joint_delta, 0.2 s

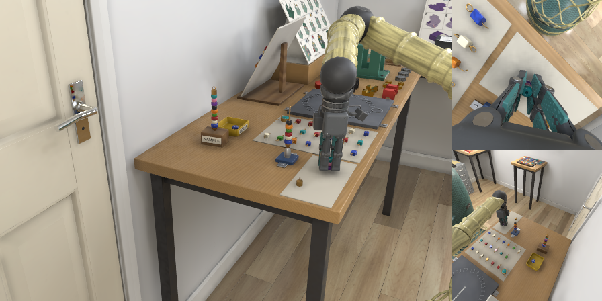R joints 113 48 78 129 105 85 -101, 545 -125 29, 0 0 -100, 1 100 0, 13. Torso joints 431. Base. Camera 740 942 569, 6 -90 -43, -100 -6 -1

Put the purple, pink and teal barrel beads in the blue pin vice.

R514500523487529524491497 T502 B500500500
